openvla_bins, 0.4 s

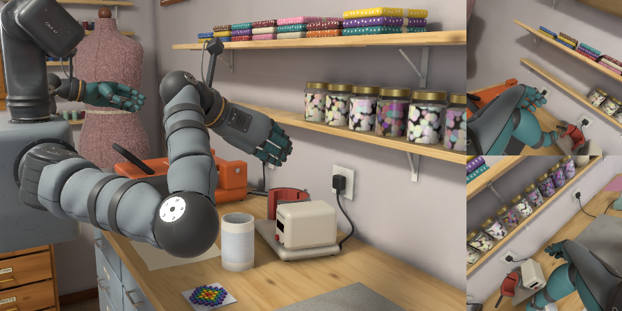R 50 -37 881, 18 27 95, 92 29 -26, 96, tips 15 -12 123, 21 106 124, 4 106 125, -13 107 122, -28 104 102. L -273 -149 1237, 90 42 -9, -24 32 -92, 59, tips 15 -11 124, 21 -85 125, 4 -85 125, -12 -82 122, -27 -84 109. Camera 508, 0 -97 -22

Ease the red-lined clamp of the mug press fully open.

128 128 128 128 128 128 255 128 128 128 128 128 128 128 128 128 128 128 128 128 128 128 128 128 127 128 128 128 129 128 126 128 128 129 128 128 129 128 128 128 128 128 130 128
